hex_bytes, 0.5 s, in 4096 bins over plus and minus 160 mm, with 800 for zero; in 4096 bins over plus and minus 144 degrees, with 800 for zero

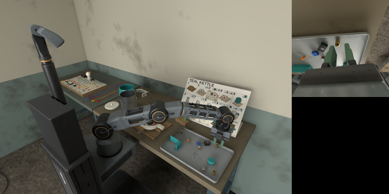R 377 682 685, 0 100 1, 79 1 -61, 26. Base. Camera 736, -3 47 88, 100 6 0

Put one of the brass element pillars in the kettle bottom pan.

7E07C6805801800791C7C800800800
